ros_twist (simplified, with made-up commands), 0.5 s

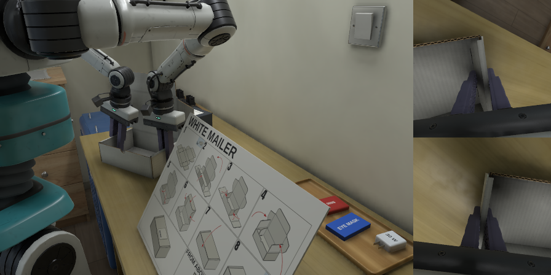R 430 -112 30, 1 -1 -100, 0 100 -1, 9. L 429 116 32, 1 27 -96, 0 96 27, 22. Base. Camera -289 -738 494, 77 51 -38, 54 -84 -3

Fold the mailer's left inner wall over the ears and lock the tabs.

right_twist: {linear: {x: 0.000, y: 0.000, z: 0.000}, angular: {x: 0.00, y: 0.00, z: 0.00}}
right_gripper: {position: 0.025}
left_twist: {linear: {x: 0.000, y: 0.001, z: 0.000}, angular: {x: 0.01, y: 0.00, z: -0.01}}
left_gripper: {position: 0.036}
cmd_vel: {linear: {x: 0.000, y: 0.000}, angular: {z: 0.000}}
